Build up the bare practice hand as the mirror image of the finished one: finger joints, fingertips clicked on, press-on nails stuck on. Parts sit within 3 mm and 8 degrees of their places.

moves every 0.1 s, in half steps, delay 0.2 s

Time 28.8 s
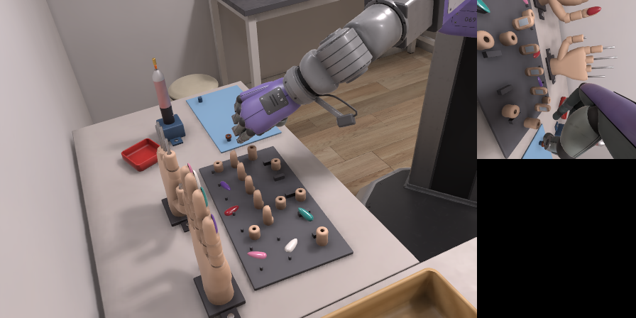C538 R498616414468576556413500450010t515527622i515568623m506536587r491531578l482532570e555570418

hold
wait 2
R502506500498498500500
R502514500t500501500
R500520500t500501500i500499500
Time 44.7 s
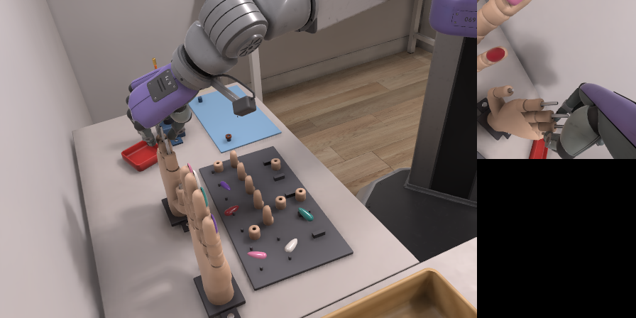C538 R463594387481587546408500461005t515529622i515564623m507533571r492528565l483531556e517548393

Rm500501504r500501504
Rm499501506r500501503l499501504
Rm499502507r500501503l500501502
Rm500501505l500501502
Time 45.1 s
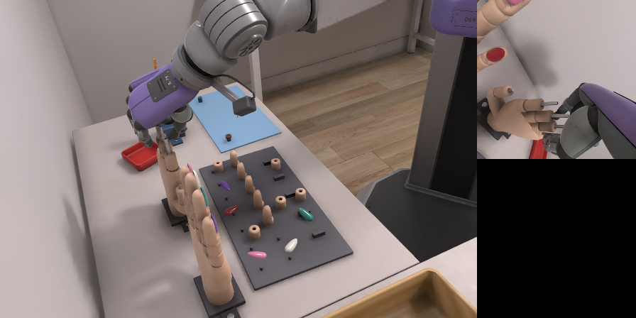C538 R463594387481587546408500461010t515527622i515568623m507534579r491530574l482531566e517548393

Rm500501503r500501502l500501504
R502490500
R502476500m500501501l500500501
R502458502498500500500l501500501
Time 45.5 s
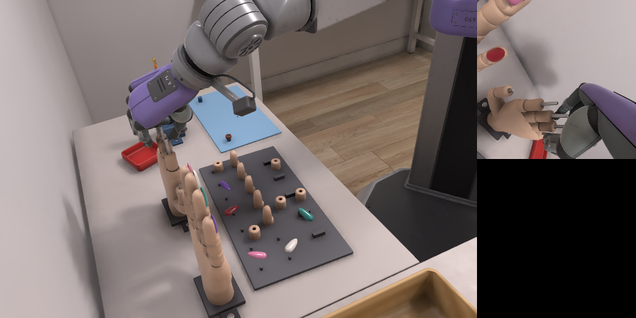C538 R463594387481587546408500461010t515527622i515568623m506536586r491531577l482532569e517548393

R505442505494500499500
R515444510492500497500
R530458515490500497500
R549484524487500494500
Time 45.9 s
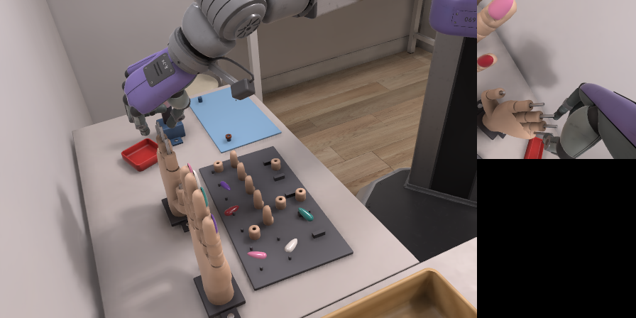C538 R463587387481587545408500461011t515527622i515568623m506536587r492531578l482532570e517542394

R566508530483500493500
R580532536481502491500
R585548537479502491500
R585558537477500491500
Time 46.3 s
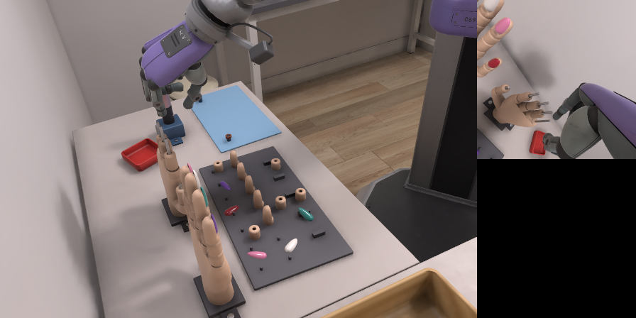C538 R472583391484592536408500461011t515527622i515568623m506536587r492531578l482532570e525537402

R583566537475500490500
R580570536475500488500
R576576536477500489500
R568574532477500491500
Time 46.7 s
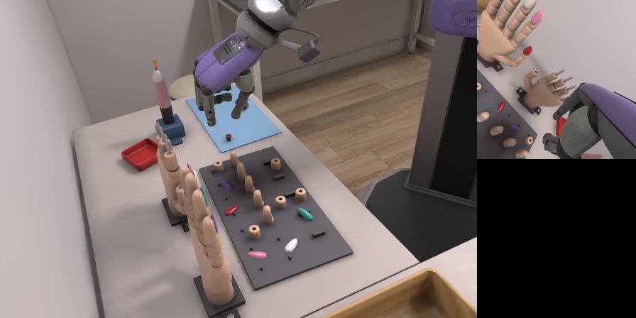C538 R490595398490597521408499462011t515527622i515568623m506536587r492531578l482532570e540546416

R559568527479500491500
R545556521485500492500
R528544514489500494500
R515528506492500497500
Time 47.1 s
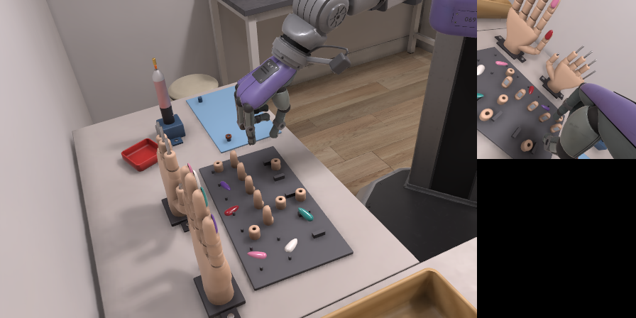C538 R504610404497600506408499462011t515527622i515568623m506536587r492531578l482532570e551558429

hold
hold
hold
R500498502
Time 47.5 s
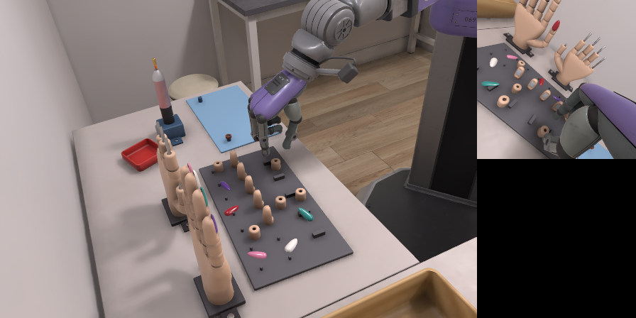C538 R509617405500600500408500462011t515527622i515568623m506536587r492531578l482532570e554563433

hold
R498500502
hold
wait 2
R500508502
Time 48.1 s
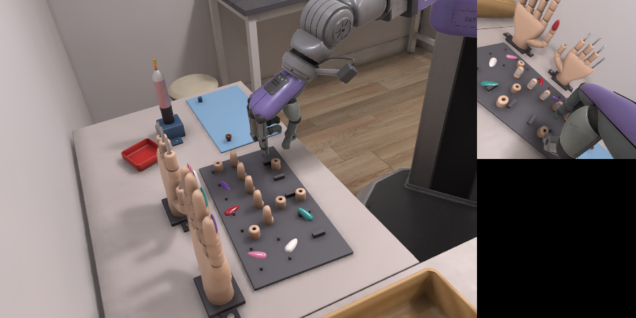C538 R508617406500600500408500462011t515527622i515568623m506536587r492531578l482532570e554563433

R500518502t500502500i500499500
R500526502
R502532502t500507498i501494499m500499498r500499497l500500498
R502530502t499502500i500498500m499500500r500500499l500500501
R500522500t499504500i500497499m500500501l500500501
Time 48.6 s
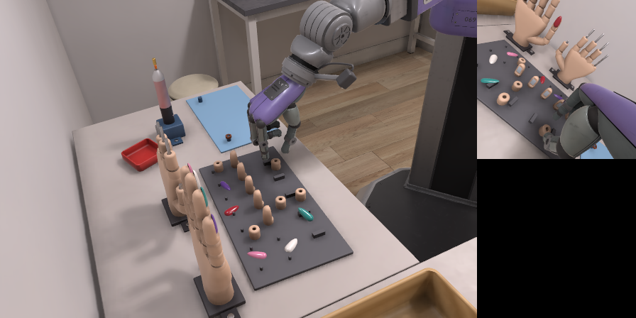C538 R508620406500600500408500462009t516528622i515568623m506536587r492531578l482532570e553566433

R500512500m500500501r500500501
R500504500t500503500i500499500
Rt500504500i499502500
hold
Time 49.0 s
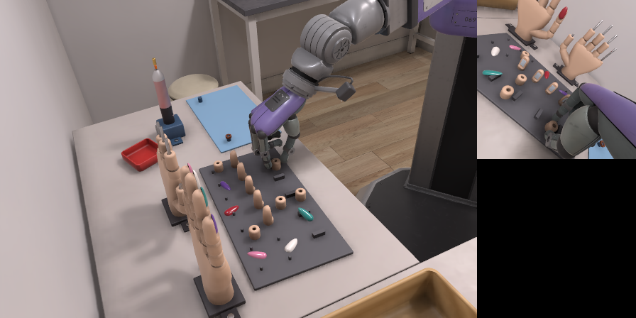C538 R508625406500600500408500462003t515532622i516564622m506536587r492531578l482532571e553570433

Rt500504500i500499500
Rt500501499i500501500
Rt501506497i501494499m500499498r500499497l501500498
R498492500t502511495i502488497m500498496r500499496l502499496
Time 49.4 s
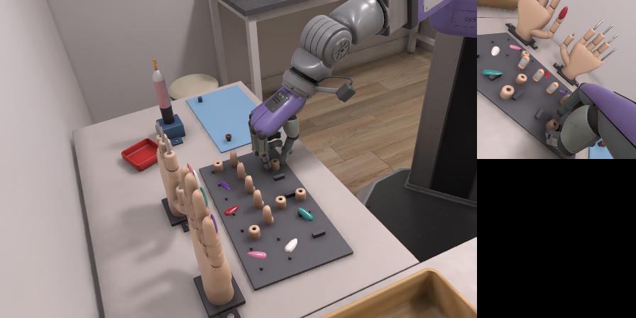C538 R508625406500600500408500462001t515535622i515566622m506536587r492531578l482532571e553570433

R496478499t502512496i502487497m500498496r500499496
R484462498m500498496r500499496l502499496
R467446493m500498496r500499496l502499496
R447434488m500498496r500499496l501499496
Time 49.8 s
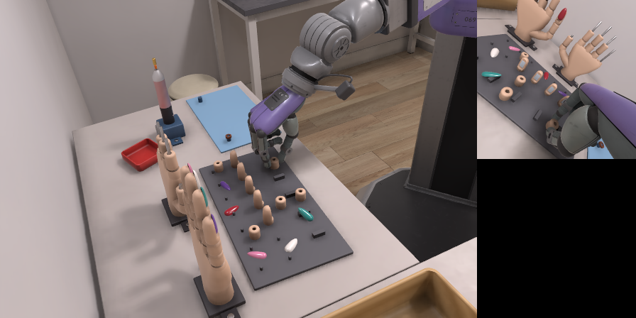C538 R508623406500600500408500462000t515537621i516564622m506534584r492530575l483531567e553568433

R436426484m500499496r500499496l501499496
R428424481498500498500m500499496r500499496l501500497
R422422480m501499496r500499496l501500497
R418424482i501488497m501499496r500499496
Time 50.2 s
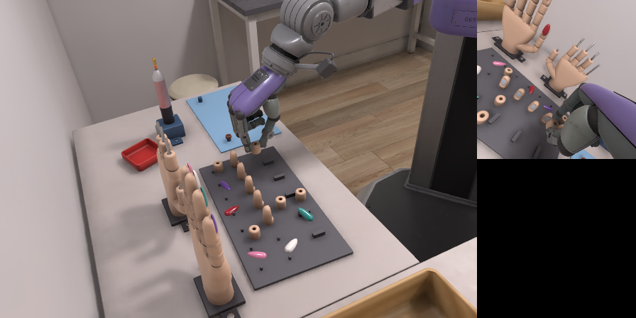C538 R498611403500600500408500462000t515537621i516564622m506533579r492529571l484530562e544558430

R418428482m500499496r500499496l500500498
R416430479
R418434480i502488497m500500497r500500497l500501499
R422442480
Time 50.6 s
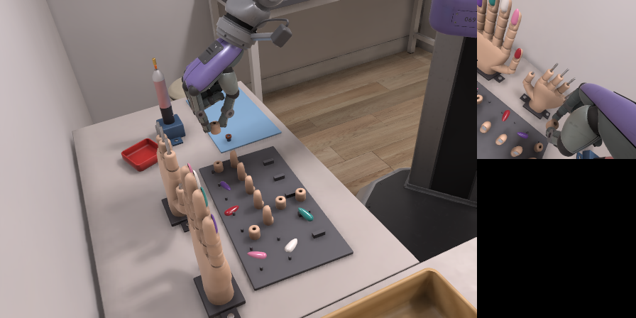C538 R482595399501600500408501462000t515537621i515564622m507532575r492528568l484530559e528546425

R432456484
R447472488m500501498r500501498l500501500
R467490493
R482500495
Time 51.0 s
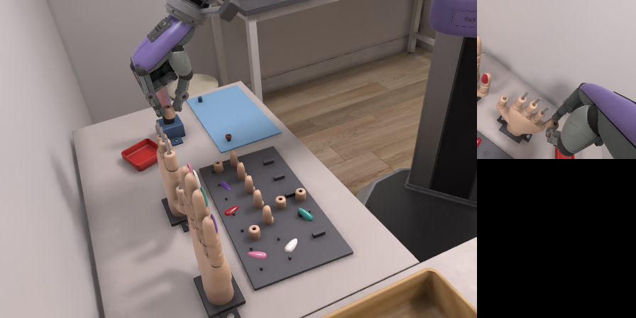C538 R466584395501600500408501462000t515537621i516564622m507532572r492528566l483531557e512536421

hold
hold
hold
hold
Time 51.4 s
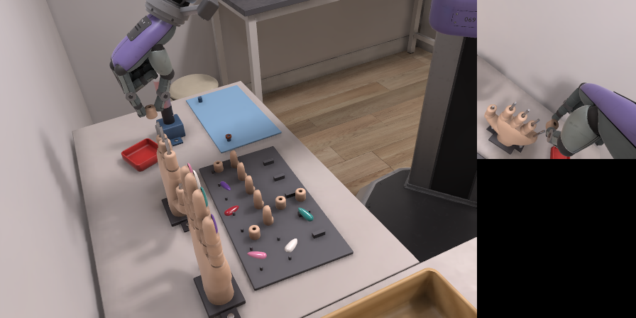C538 R461583393501600500408501462000t515537621i516564622m507533570r492529565l483531557e507535419

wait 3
R504508503
R506518503500500502500
R506524503
R502524502
